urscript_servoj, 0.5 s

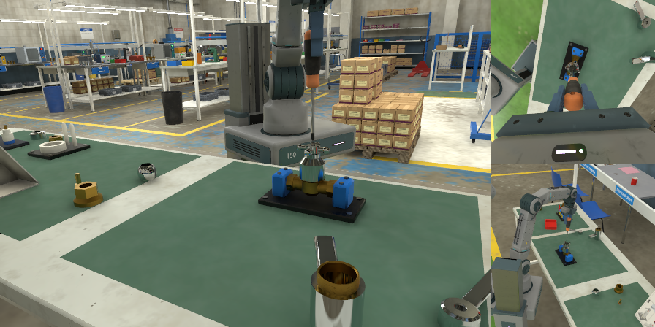R joints 28 13 -6 89 3 78 95, 460 -253 309, 2 2 -100, 77 -64 0, 31. Torso joints 535. Base. Camera 964 -731 325, -80 51 -32, 54 84 -4
servoj([0.4882, 0.2270, -0.1039, 1.5527, 0.0460, 1.3589, 1.6638])
rq_move(183)
set_torso([0.535])
set_base([0.000, 0.000, 0.0000])

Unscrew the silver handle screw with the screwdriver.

servoj([0.5277, 0.2348, -0.0558, 1.5668, 0.0350, 1.3460, 1.2053])
rq_move(206)
set_base([0.000, 0.000, -0.0002])
